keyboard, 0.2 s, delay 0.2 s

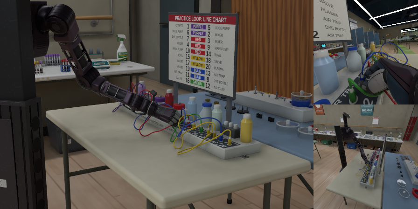R 101 469 1732, 71 62 33, 56 -22 -80, 0, tips 16 30 103, 14 48 106, 5 38 53, -8 36 47, -19 35 43. Base. Camera 526, 0 22 97, 100 0 0

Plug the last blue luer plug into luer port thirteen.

> k1
